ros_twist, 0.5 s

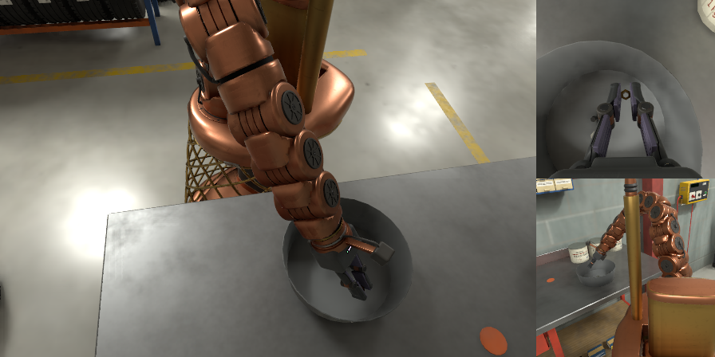R 339 531 75, 2 64 -76, 100 -3 0, 12. Camera 609 479 687, -49 -29 -82, -56 82 4

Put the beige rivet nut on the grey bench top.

twist: {linear: {x: 0.003, y: -0.005, z: 0.027}, angular: {x: 0.00, y: 0.00, z: -0.02}}
gripper: {position: 0.009}
